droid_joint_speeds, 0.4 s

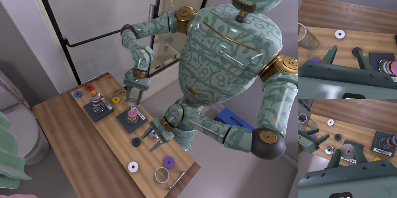R joints 66 44 -65 121 82 -94 -111, 483 -127 1045, 46 27 -85, 49 -87 -1, 43. L joints 86 21 -113 103 50 -77 -62, 530 51 940, 67 -10 -74, -16 -99 -2, 62. Torso joints 390. Base. Camera 734 177 1597, -46 -38 -80, -74 67 11

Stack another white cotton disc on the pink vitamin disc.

[-0.03, 0.02, 0.00, 0.00, -0.03, 0.03, -0.03, 0.66, 0.00, 0.00, 0.00, 0.00, 0.00, 0.00, 0.00, 0.44, 0.000, 0.000, 0.000, 0.000]
